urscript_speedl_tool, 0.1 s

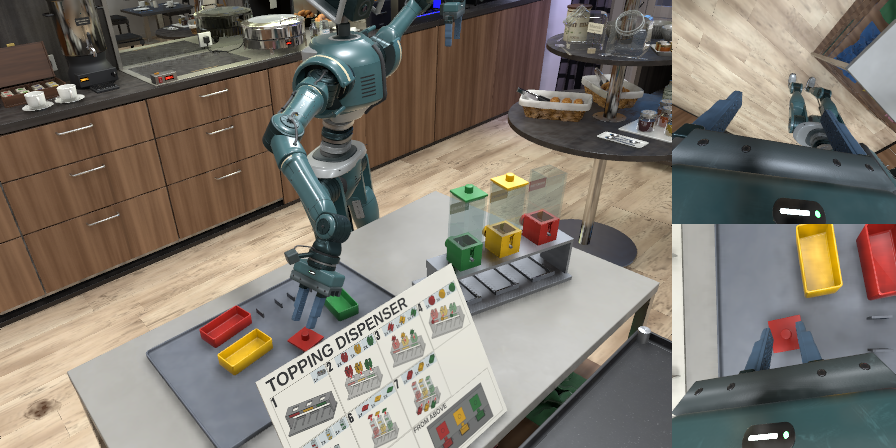R -114 761 906, -35 85 -40, -76 -1 65, 33. L 376 401 1904, 0 100 0, -42 0 -91, 110. Base. Camera 831, -3 50 86, 100 6 0

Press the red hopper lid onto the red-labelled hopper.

speedl(in_tool([0.000, 0.000, 0.000, 0.00, 0.00, 0.00]), a=5) # right
rq_move(179) # right
speedl(in_tool([0.000, 0.000, 0.000, 0.00, 0.00, 0.00]), a=5) # left
rq_move(0) # left
set_base([0.000, 0.000, 0.00])
